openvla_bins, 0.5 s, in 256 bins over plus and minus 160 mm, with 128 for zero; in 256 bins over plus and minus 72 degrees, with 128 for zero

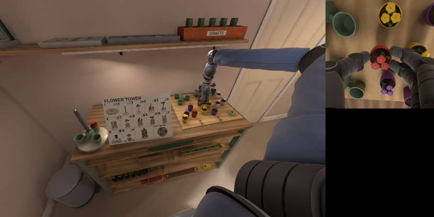R 326 -70 959, 0 72 70, 13 69 -71, 36, tips 0 -30 176, 15 28 178, -15 28 178. Base. Head -25 39. Camera 648, 0 -77 -64

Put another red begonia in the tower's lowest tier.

82 122 49 129 130 127 35 128 128 128 128 128 128 128 128 128 128 128 128 128 128
